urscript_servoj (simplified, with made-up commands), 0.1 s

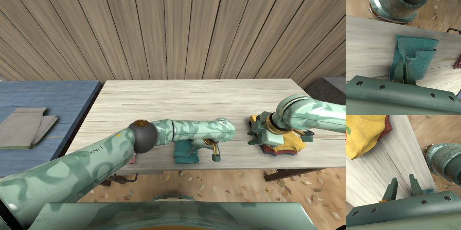R joints 108 78 -121 134 95 -82 8, 355 -327 942, 14 1 -99, -96 26 -13, 32. L joints 64 -24 -97 53 100 -122 118, 364 -110 814, 3 35 -94, 10 93 35, 4. Torso joints 350. Base. Head 0 52. Camera 137 -1 1379, 61 0 -79, 0 -100 0
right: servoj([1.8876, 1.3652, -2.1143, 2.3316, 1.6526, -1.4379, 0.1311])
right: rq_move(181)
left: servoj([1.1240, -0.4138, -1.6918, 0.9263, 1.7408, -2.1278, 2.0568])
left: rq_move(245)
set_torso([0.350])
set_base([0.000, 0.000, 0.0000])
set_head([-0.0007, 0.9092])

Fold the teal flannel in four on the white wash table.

right: servoj([1.8872, 1.3650, -2.1144, 2.3304, 1.6527, -1.4370, 0.1299])
left: servoj([1.1221, -0.4170, -1.6923, 0.9205, 1.7391, -2.1262, 2.0538])
left: rq_move(222)
